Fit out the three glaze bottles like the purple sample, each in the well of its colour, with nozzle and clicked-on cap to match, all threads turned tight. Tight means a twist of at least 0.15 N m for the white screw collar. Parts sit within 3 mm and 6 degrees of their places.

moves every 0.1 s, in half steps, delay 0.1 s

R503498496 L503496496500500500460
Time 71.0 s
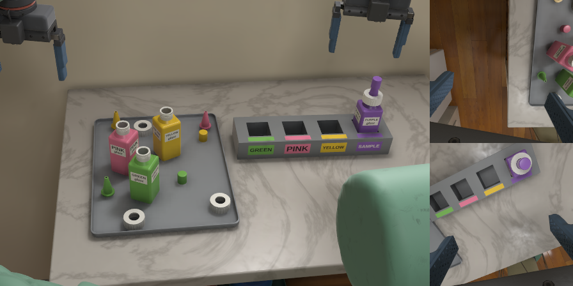C540 R576641484500600500599500490110e686602422 L422648467500600500599500490110e370634359

R516498500500502500500 L502488498500500500460
R538496505500506500500 L506474499500500500460e506488515
R561496511500510500500 L520470499500502500500e507488521
R575498513500512500500 L540478500500506500500e510484528
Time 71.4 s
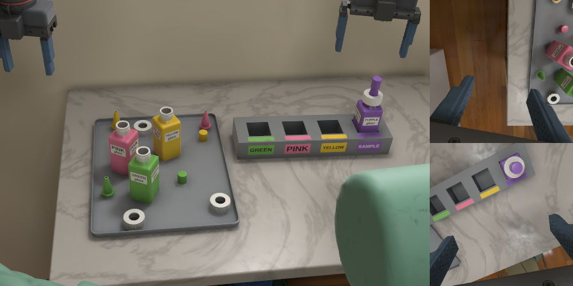C540 R581641485500600500599500487110e688603421 L423645467500600500599500490064e370633360

R585498512500514500500 L566498503500512500500e512476530
R591496511500516500500 L590524507500518500500
R596496509502516500500 L602540506500522500500
R600498508502516500500e547516468 L608548507500524500500
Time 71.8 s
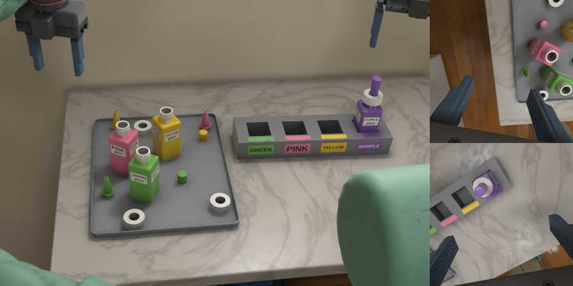C540 R599641488500600500597500476110e698605415 L438647468500600500598500480064e372629365

R600498504500516500500e545512466 L602558506500526500500e526462548
R599496500500516500500e543514466 L590570507500524500500e522470546
R595496497500516500500e541516467 L564576503500520498500e514498540
R585496496500514500500 L536572501500516498500e506522531
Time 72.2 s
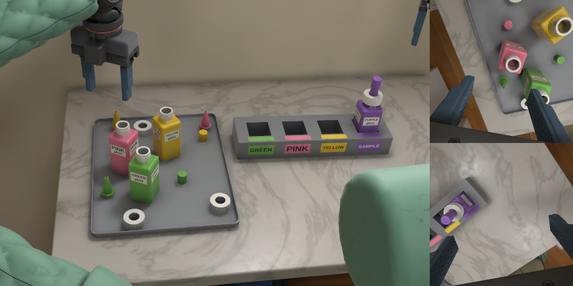C540 R620641490500600500594500465110e710608406 L458661470499600500593501463064e377622374

R576498495500512500500 L516558498500510498500e501526520
R564498493500510498500 L504536499502504500500e502510512
R546498492500508498500 L503516496502502500500e503500508
R521496495 Le505498511
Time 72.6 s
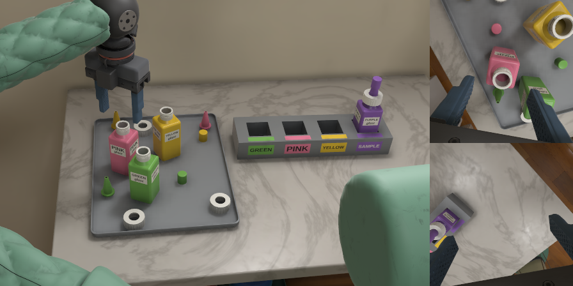C540 R635641489500600500590500457110e718611398 L461673471500600500590500457064e376627377

L502498498
L500498500
hold
hold
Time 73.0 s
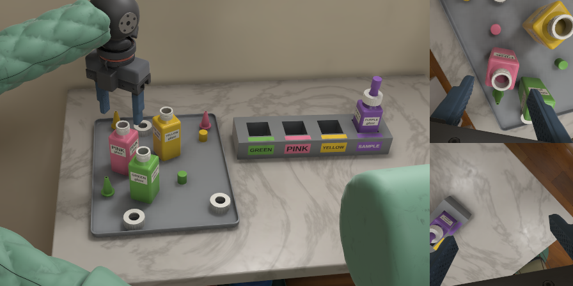C540 R636641489500600500590500456110e720611397 L461673471500600500590500457064e376628377

L503494496
R505496495 L503492494
R505494495 L503492494
hold
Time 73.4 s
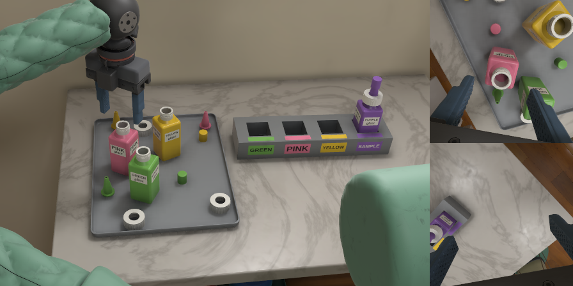C540 R637641489500600500590500456110e720611397 L461672470500600500590500457064e376627377

hold
hold
L504512499500498500500
L504530499500496500500e504514517
L502550498500494500500e502526516
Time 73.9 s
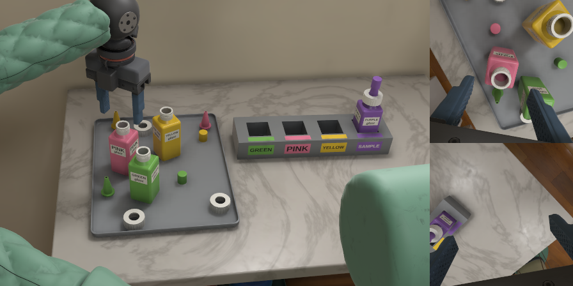C540 R637640489500600500590500456110e720611397 L461673470500600500590500457064e376628377

L502562498500494500500
L502550498
L503532496
R503498496 L501512496
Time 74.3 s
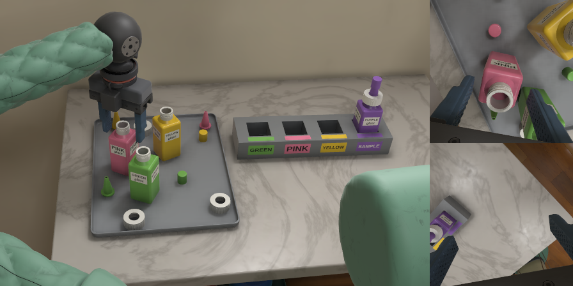C540 R636640489500600500590500456110e720611397 L462685471500600500592500460064e376633378

hold
hold
L502496498
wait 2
L502496498500500500479
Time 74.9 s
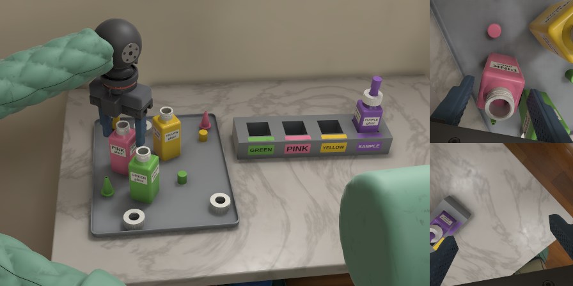C540 R636641489500600500590500456110e720611397 L462687470500600500592500460064e375634378

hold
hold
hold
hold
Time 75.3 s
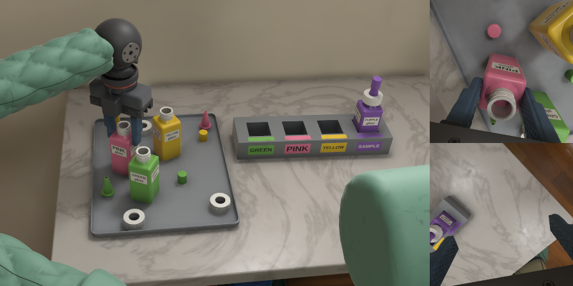C540 R636641489500600500590500456110e720611397 L462687471500600500592500460046e375634378

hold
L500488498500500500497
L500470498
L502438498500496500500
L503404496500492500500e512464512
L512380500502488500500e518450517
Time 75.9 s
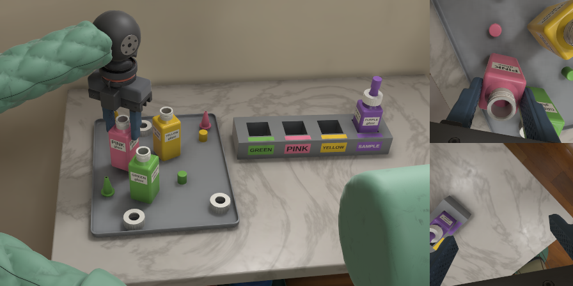C540 R636641489500600500590500456110e720611396 L461681471500600500592500461046e376633378

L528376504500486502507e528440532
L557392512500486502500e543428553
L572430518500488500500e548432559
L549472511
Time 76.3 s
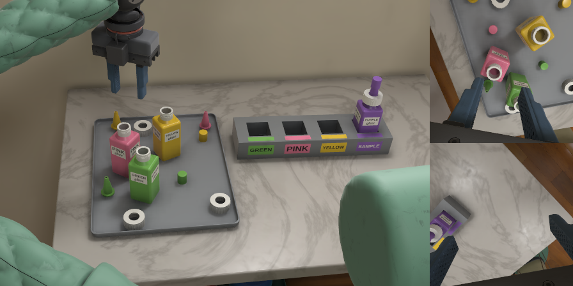C540 R637640488500600500590500456110e720611396 L468657472500600500595500470043e380621382

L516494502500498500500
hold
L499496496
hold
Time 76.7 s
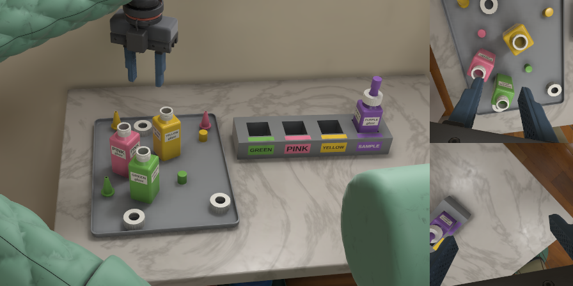C540 R636641489500600500590500456110e720611397 L473654474500600500596500473043e384616386

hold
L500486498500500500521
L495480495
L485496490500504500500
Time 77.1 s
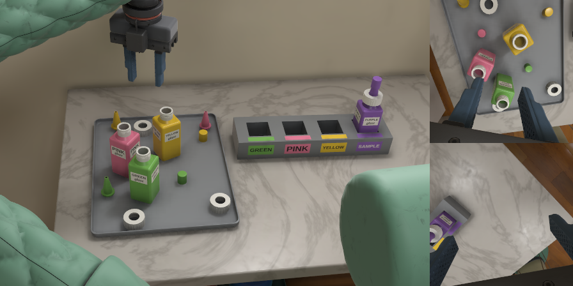C540 R637641489500600500590500456110e720611396 L473653474500600500596500473043e384616386

L474524486500510500500
L460554482500518500500
L456570482500524500500
L468570483500524500500e482536481
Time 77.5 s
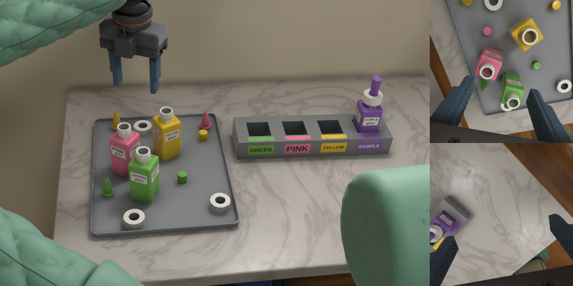C540 R637641489500600500590500456110e720611397 L468658472500600500594500466064e380622382

L483558490500518500500
R505498497 L495540493502512502500
L501524496
L502510498500502500500
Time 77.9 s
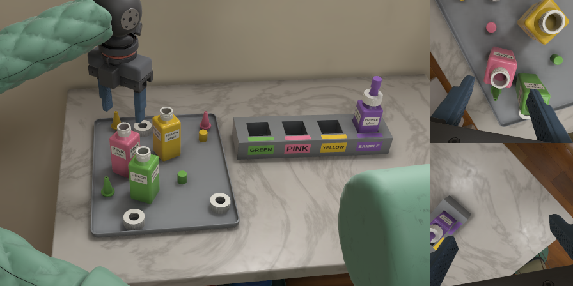C540 R637641489500600500590500456110e720611396 L463672469500600500588500453064e376629378

hold
hold
hold
L501510496
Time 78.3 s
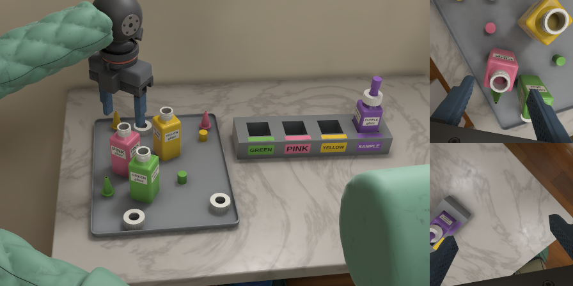C540 R636641489500600500590500456110e720611397 L463673470500600500588500453064e376630378

L500528498
L502550498500498500500
L502560498
L501550496
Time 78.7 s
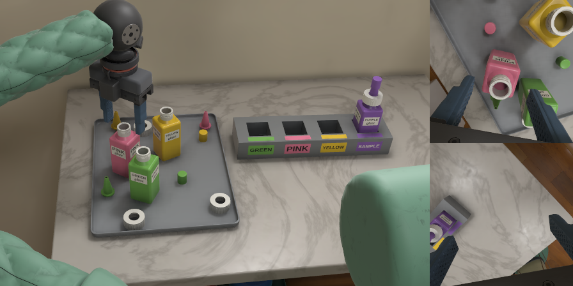C540 R636640489500600500590500456110e720611397 L463680470500600500588500453064e376632378

L500532498e503500508
L502512498
hold
hold
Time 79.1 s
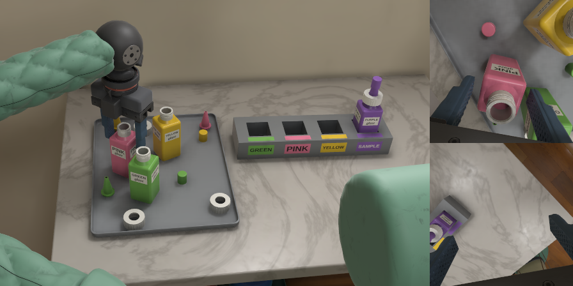C540 R636640489500600500590500456110e720611396 L462688470500600500588500453064e375634378

hold
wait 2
L503496496500500500479
hold
hold
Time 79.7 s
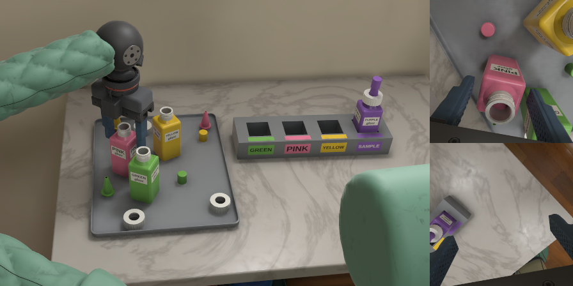C540 R636641489500600500590500456110e720611397 L463688469500600500588500453064e375634378

hold
L500488498
L500470498
L502438498500496500496
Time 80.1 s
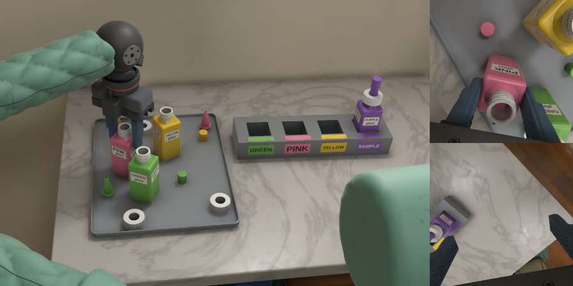C540 R636641489500600500590500456110e720611396 L462687469500600500588500453045e375634378

L502402498500492502500
L512378502502488502500e518450519
L527374506502484500500e528436530
L557390514500482500500e542424548
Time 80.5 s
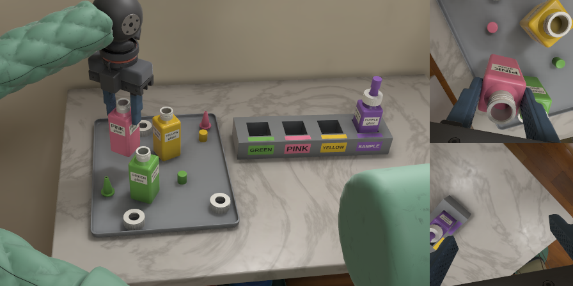C540 R636640489500600500590500456110e720611396 L463670470500600500591500458045e377629378

L588422522500482500500e557420569
L613458530500482500500e571422585
L625488534500482500500e578432592
L630506535500480500500e586440595
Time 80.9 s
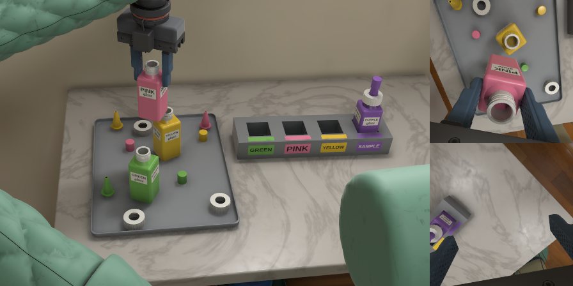C540 R637641489500600500590500456110e720611396 L480653475500600500596500471045e387613390

L630514535502480500500e592446594
L630514535502480500500e598452593
L626512534500480498500e603460589
L632514535500480498500e610464590
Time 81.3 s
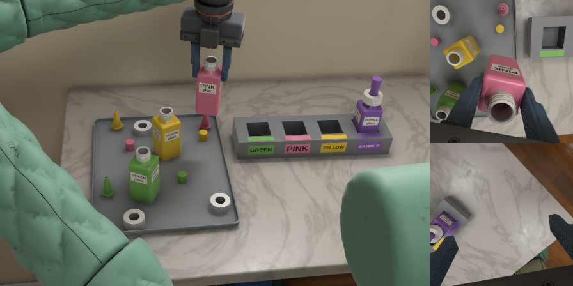C540 R636641489500600500590500456110e720610397 L507656483499600500599501485045e405600408

L632514537502480500500e615470587
L628518536502480500500e618478583
L625522534500482498500e616488577
L601532526500486498500e598500564
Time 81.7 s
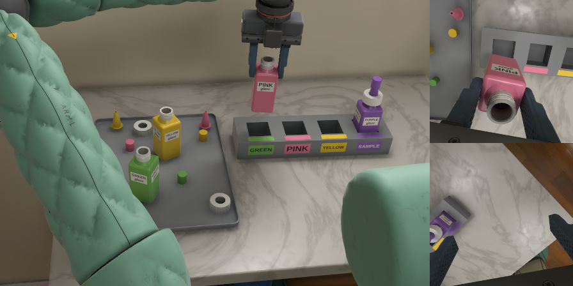C540 R637641489500600500590500456110e720610396 L535660491499600500600501500045e428593424

L568550518502490500500e573516553
L537554509502492500500e545524541
L512544504e522524527
L500524500500498498500e512518518
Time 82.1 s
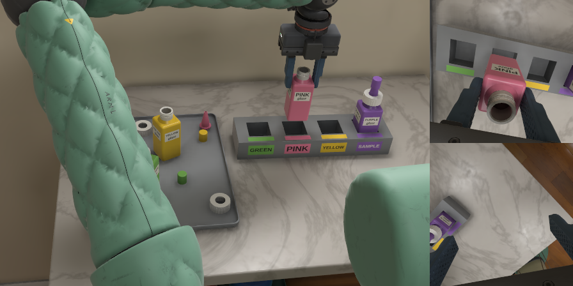C540 R637641489500600500590500456110e720610396 L552670495499600500600501509045e442593434

hold
L498498498
hold
hold
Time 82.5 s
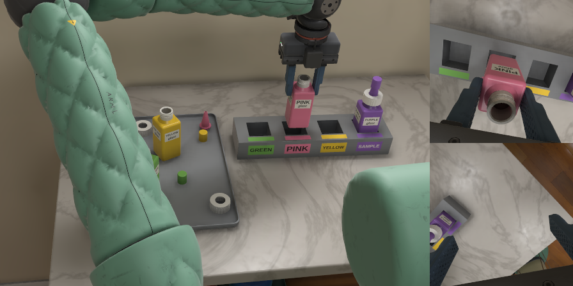C540 R637641488500600500590500456110e720610396 L552673496500600500600500509045e443594435

hold
hold
L494498499
L492498499
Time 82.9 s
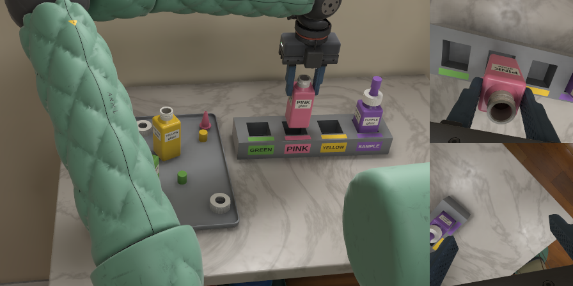C540 R637641489500600500590500456110e720610396 L552673496500600500600500509045e443594435

hold
hold
hold
L501500496
L501506496
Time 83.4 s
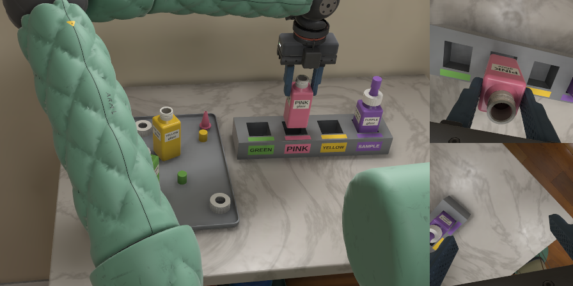C540 R637641489500600500590500456110e720610396 L551673496500600500600500509045e442594435

L498522498
L498536498
L498540498
L498534498e512520516
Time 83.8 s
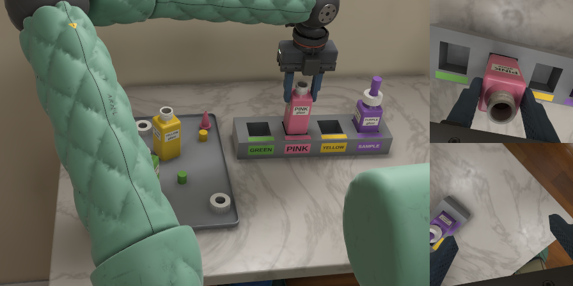C540 R637641488500600500590500456110e720610396 L552679496500600500600500509045e442597436

L498528498e512516514
L498518498
L498508498
hold
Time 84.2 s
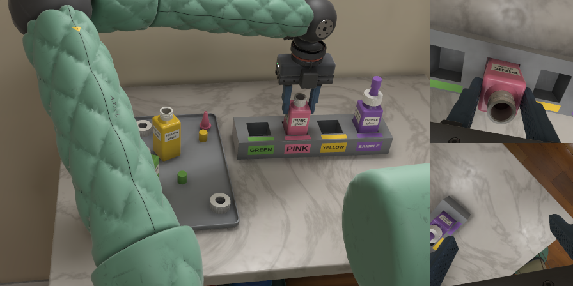C540 R637641489500600500590500456110e720610396 L552686496500600500600500509045e443599438

hold
L498500498500500500519
hold
hold
